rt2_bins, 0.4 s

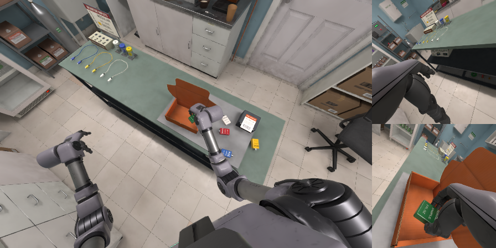R 491 -214 138, 0 0 -100, 98 21 0, 39, tips 16 18 124, 23 73 125, 5 73 125, -12 43 56, -28 40 51. L 592 424 156, 0 0 -100, -100 0 0, 96, tips 15 12 123, 26 -105 124, 5 -106 125, -16 -106 122, -40 -102 103. Base. Camera 211 -23 869, 33 -15 -93, -42 -91 0

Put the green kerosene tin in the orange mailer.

0 128 128 128 128 128 128 190 128 128 128 128 128 128 128 128 128 128 128 128 128 128 128 128 128 128 128 128 128 0 128 128 128 128 128 128 128 128 128 128 128 128 128 128 128 112 58 171
